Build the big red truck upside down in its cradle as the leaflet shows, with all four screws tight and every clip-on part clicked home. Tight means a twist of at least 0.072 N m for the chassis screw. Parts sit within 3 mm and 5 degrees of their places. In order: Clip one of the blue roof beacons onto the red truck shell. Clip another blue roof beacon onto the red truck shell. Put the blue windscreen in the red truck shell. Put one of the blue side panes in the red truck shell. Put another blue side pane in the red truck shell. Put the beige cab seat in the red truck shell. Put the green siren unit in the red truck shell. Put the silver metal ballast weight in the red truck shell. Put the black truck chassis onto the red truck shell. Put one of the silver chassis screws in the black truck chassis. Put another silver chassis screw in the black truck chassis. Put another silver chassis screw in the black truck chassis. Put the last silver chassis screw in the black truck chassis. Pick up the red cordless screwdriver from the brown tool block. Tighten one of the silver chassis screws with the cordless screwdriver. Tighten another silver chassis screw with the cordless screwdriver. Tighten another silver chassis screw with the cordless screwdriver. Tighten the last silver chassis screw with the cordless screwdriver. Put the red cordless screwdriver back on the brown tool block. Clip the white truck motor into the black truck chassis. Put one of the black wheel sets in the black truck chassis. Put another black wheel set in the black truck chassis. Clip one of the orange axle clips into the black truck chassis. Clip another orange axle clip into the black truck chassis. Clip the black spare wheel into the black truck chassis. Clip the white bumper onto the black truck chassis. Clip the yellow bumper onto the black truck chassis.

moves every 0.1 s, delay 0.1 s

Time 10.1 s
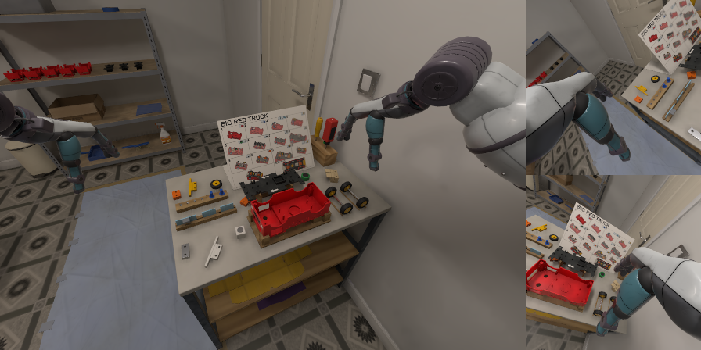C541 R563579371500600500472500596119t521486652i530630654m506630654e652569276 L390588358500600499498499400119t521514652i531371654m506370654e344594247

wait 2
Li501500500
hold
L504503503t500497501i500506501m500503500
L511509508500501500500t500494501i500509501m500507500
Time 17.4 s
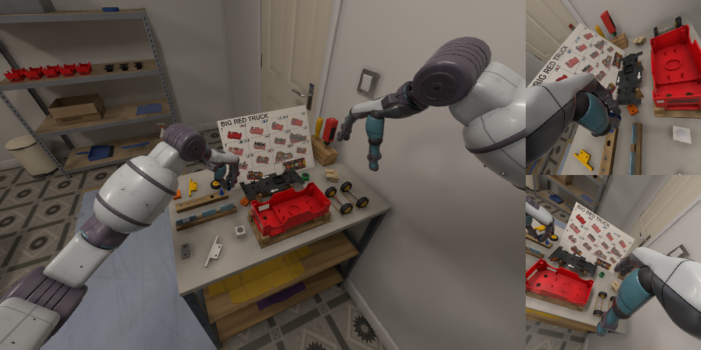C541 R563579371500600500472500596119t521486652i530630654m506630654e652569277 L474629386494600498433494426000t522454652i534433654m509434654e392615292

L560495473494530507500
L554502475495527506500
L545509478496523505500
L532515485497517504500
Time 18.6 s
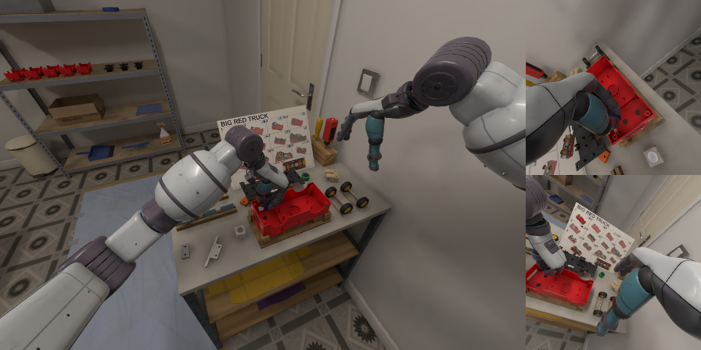C541 R563579371500600500472500596119t521486652i530630654m506630654e652569276 L504637372479598497406479473000t522454652i534433654m509434654e408615302

hold
hold
L499504501500500499500
L498508502499500498500
L497513502498500497500
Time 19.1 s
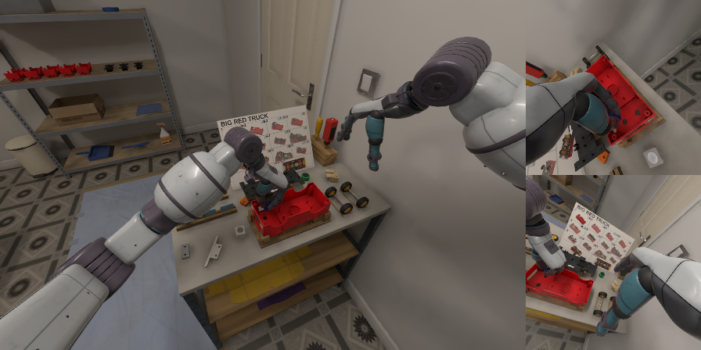C541 R563579371500600500472500596119t521486652i530630654m506630654e652569276 L504638372480598497406480473000t522454652i534433654m509434654e408616301

R500500500 L497514501498500497500
L498515500
L500513500
L501511500
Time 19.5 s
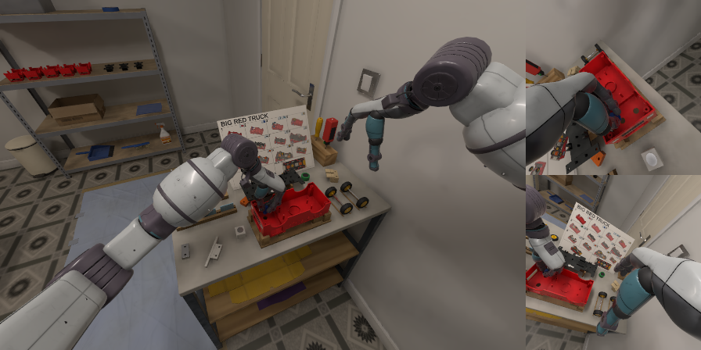C541 R563579371500600500472500596119t521486652i530630654m506630654e652569276 L503644372483598494405482473000t522454652i534433654m509434654e408618299

L501509500
L500507500
L500506500
hold
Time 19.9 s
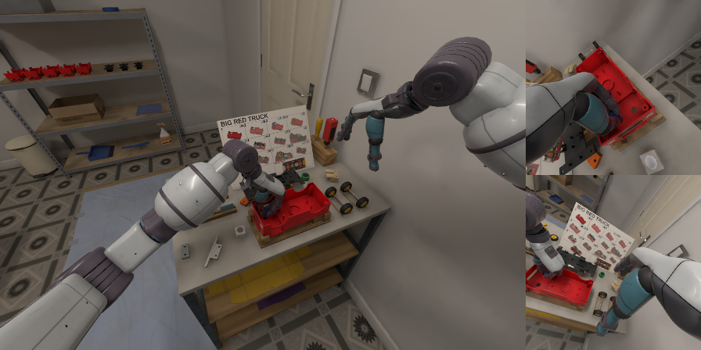C541 R563579371500600500472500596119t521486652i530630654m506630654e652569276 L503648372483598494405482473000t522454652i534433654m509434654e408619298

L500501500
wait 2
L500501500
L500503500
L500505500
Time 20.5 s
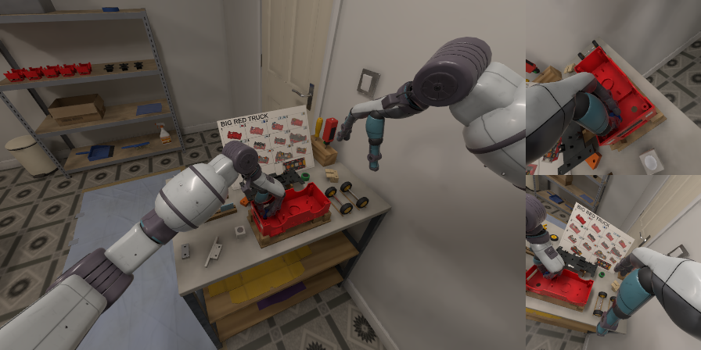C541 R563579371500600500472500596119t521486652i530630654m506630654e652569276 L503649372483598494405482473000t522454652i534433654m509434654e408619298

L500506500
L500506500
L500506500
L500504500
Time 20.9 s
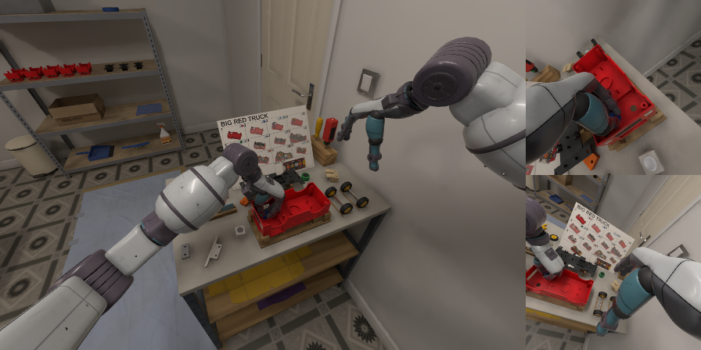C541 R563579371500600500472500596119t521486652i530630654m506630654e652569276 L503651372483598494405482473000t522454652i534433654m509434654e408620297

hold
hold
L500500500
hold
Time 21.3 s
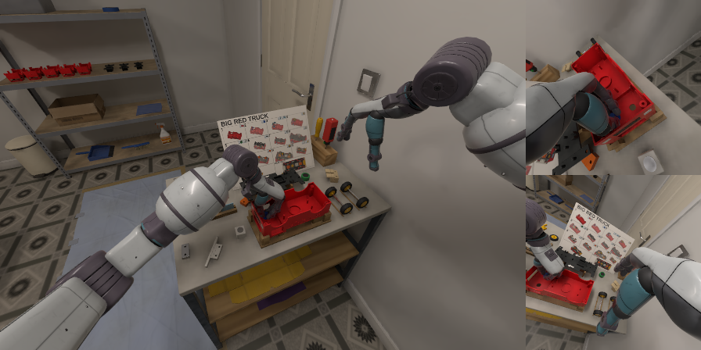C541 R563579371500600500472500596119t521486652i530630654m506630654e652569276 L503652372483598494405482473000t522455652i533433654m509435654e408620297

hold
hold
hold
Lt500492498
Lt500495499i500501499m500499499
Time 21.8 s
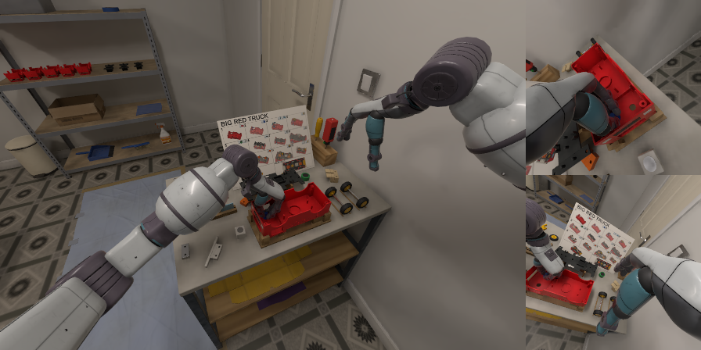C541 R563579371500600500472500596119t521486652i530630654m506630654e652569276 L503652372483598494405482473000t522455652i533433654m509435654e408620297

Lt500501500i500496500m500494500
Lt500504500i500493500m500491501
Li500493501m500491502
Lt500503501m500495501
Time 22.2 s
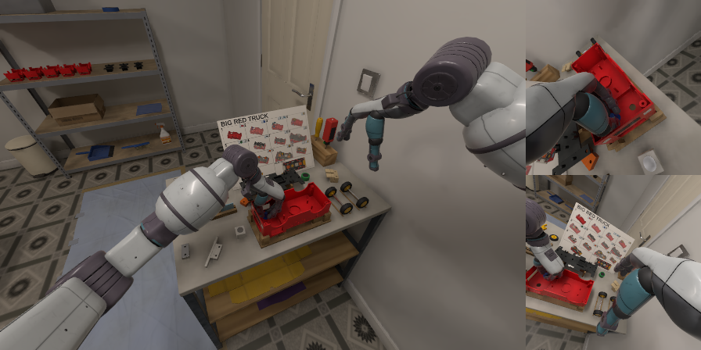C541 R563579371500600500472500596119t521486652i530630654m506630654e652569276 L503652372483598494405482473009t522457653i534427654m509428654e408620297

Lt500503501
hold
L500500500m501497501
L500496500t499502500
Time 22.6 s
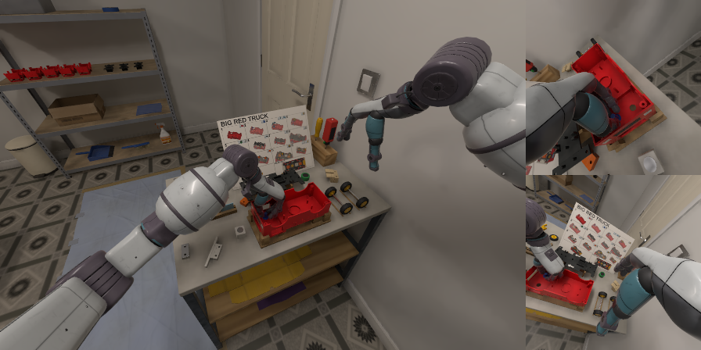C541 R563579371500600500472500596119t521486652i530630654m506630654e652569276 L503651372483598494405482473012t522459653i534425655m509427654e408620297

L500492500m501497501
L500489500
L500489500t500499500m500501500
L500489500
